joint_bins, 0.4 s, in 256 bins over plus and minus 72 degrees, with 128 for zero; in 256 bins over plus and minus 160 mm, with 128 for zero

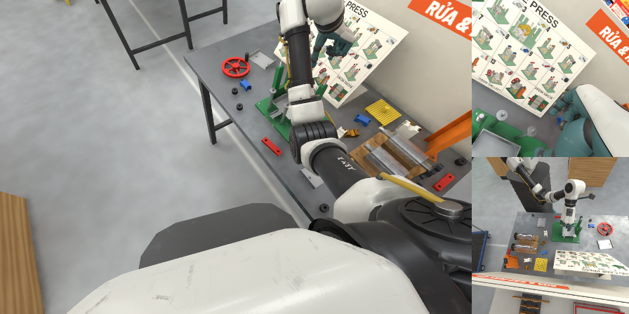R joints 46 13 84 -26 -112 53, 534 -417 232, -1 0 -100, 25 -97 -1, 33, tips 15 15 124, 15 83 125, 6 44 75, -10 40 66, -22 39 60. Torso joints 356. Base. Camera 71 -19 637, 44 -12 -89, -25 -97 1

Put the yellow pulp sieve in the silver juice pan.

121 158 132 157 132 128 66 127 126 128 128 125 128 128 128 128 128 128 128 128 128 128 128 128 128 128
